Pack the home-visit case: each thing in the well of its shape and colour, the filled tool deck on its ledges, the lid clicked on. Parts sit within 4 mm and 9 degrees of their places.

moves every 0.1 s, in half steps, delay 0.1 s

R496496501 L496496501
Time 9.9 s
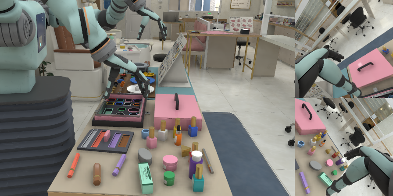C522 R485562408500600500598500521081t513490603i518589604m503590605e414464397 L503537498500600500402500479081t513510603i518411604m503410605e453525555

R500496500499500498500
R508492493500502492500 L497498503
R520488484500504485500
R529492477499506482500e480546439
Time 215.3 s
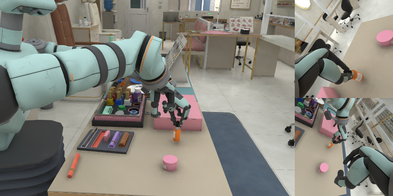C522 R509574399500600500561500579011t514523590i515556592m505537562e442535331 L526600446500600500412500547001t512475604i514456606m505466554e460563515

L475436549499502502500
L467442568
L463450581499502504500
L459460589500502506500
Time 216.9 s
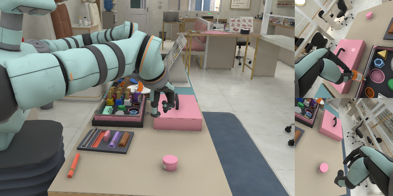C522 R509573400500600500561500579011t514523590i515556592m505537562e442535330 L493581517489599498416492554001t512475604i514456606m505466554e424554574

L482518538
L489518520
L495510506
L498502501
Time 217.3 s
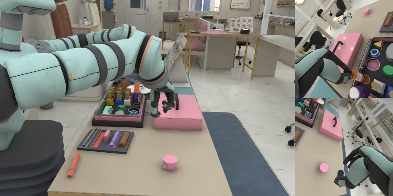C522 R509573400500600500562500579011t514523590i515556592m505537562e442535331 L490585524488599498416491554001t512475604i514456606m505466554e417555578

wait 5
L498498499
hold
hold
hold
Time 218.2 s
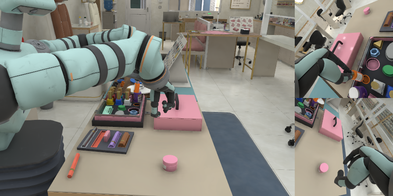C522 R509573400500600500562500579011t514523590i515556592m505537562e442535331 L490586524488599498417491554001t512475604i514456606m505466554e417555578

L498508501
L498520499501502498500
L497530497
L498536499501500498500
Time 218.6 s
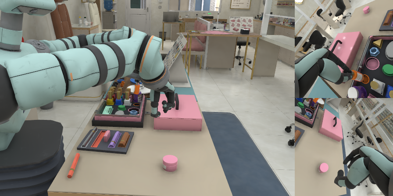C522 R509573400500600500562500579011t514523590i515556592m505537562e442535331 L490588524488599499417491555001t512475604i514456606m505466554e417556578

L498536499501500498500
L498534499
L498526501
L498518501
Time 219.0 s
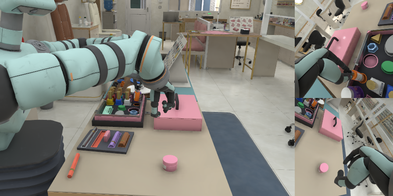C522 R509573400500600500561500579011t514523590i515556592m505537562e442535331 L490597523490599500417491555001t512475604i514456606m505466554e416560578

L498512501
L498506501
L500502500
L502500499499500498500
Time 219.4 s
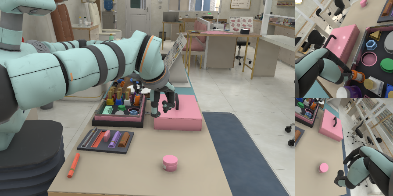C522 R509573400500600500561500579011t514523590i515556592m505537562e442535331 L490600523490599500417491555001t512475604i514456606m505466554e416562578

L498500501500500494500
L492500500499500490500
L488502501499500488500
L487504499499500488500
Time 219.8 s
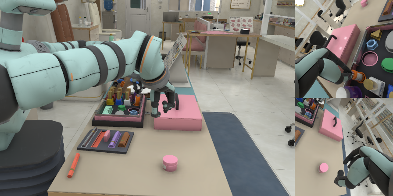C522 R509573400500600500561500579011t514523590i515556592m505537562e442535331 L490601523494600499417495555001t512475604i514456606m505466554e414563579

L490502501500500492500
hold
hold
hold
